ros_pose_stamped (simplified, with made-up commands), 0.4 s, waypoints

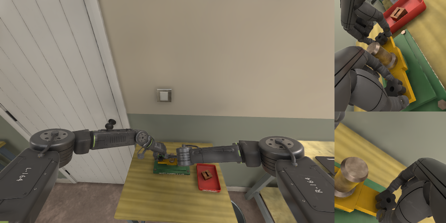R 518 -69 72, 0 0 -100, 97 -25 0, 15, tips 10 21 104, 13 59 106, 5 38 53, -9 35 47, -18 35 43. L 519 54 71, 0 0 -100, -15 99 0, 16, tips 18 -20 105, 13 -60 106, 6 -37 53, -8 -35 47, -18 -35 43. Base. Camera 141 4 673, 81 3 -59, 4 -100 0
right_pose: {position: {x: 0.5177, y: -0.0694, z: 0.0716}, orientation: {x: 0.790, y: 0.613, z: 0.000, w: 0.000}}
right_gripper: {position: 0.0154}
right_thumb: {thumb_x: 0.0104, thumb_y: 0.0206, thumb_z: 0.1042}
right_index: {index_x: 0.0130, index_y: 0.0594, index_z: 0.1059}
right_middle: {middle_x: 0.0054, middle_y: 0.0379, middle_z: 0.0526}
right_ring: {ring_x: -0.0086, ring_y: 0.0349, ring_z: 0.0472}
right_little: {little_x: -0.0183, little_y: 0.0348, little_z: 0.0428}
left_pose: {position: {x: 0.5185, y: 0.0541, z: 0.0709}, orientation: {x: 0.074, y: -0.997, z: 0.000, w: 0.001}}
left_gripper: {position: 0.0160}
left_thumb: {thumb_x: 0.0176, thumb_y: -0.0198, thumb_z: 0.1045}
left_index: {index_x: 0.0133, index_y: -0.0597, index_z: 0.1057}
left_middle: {middle_x: 0.0058, middle_y: -0.0372, middle_z: 0.0530}
left_ring: {ring_x: -0.0080, ring_y: -0.0351, ring_z: 0.0469}
left_little: {little_x: -0.0184, little_y: -0.0352, little_z: 0.0427}
base: {forward: 0.0000, left: 0.0000, turn_left: 0.000}

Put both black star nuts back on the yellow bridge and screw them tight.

right_pose: {position: {x: 0.5177, y: -0.0698, z: 0.0716}, orientation: {x: 0.680, y: 0.734, z: -0.001, w: 0.001}}
right_gripper: {position: 0.0248}
right_thumb: {thumb_x: 0.0125, thumb_y: 0.0137, thumb_z: 0.1042}
right_index: {index_x: 0.0130, index_y: 0.0660, index_z: 0.1049}
right_middle: {middle_x: 0.0054, middle_y: 0.0367, middle_z: 0.0605}
right_ring: {ring_x: -0.0086, ring_y: 0.0347, ring_z: 0.0527}
right_little: {little_x: -0.0184, little_y: 0.0327, little_z: 0.0480}
left_pose: {position: {x: 0.5190, y: 0.0542, z: 0.0716}, orientation: {x: 0.258, y: -0.966, z: -0.001, w: 0.001}}
left_gripper: {position: 0.0272}
left_thumb: {thumb_x: 0.0117, thumb_y: -0.0119, thumb_z: 0.1035}
left_index: {index_x: 0.0124, index_y: -0.0665, index_z: 0.1047}
left_middle: {middle_x: 0.0058, middle_y: -0.0361, middle_z: 0.0597}
left_ring: {ring_x: -0.0080, ring_y: -0.0340, ring_z: 0.0515}
left_little: {little_x: -0.0179, little_y: -0.0336, little_z: 0.0479}
base: {forward: 0.0001, left: -0.0001, turn_left: 0.000}
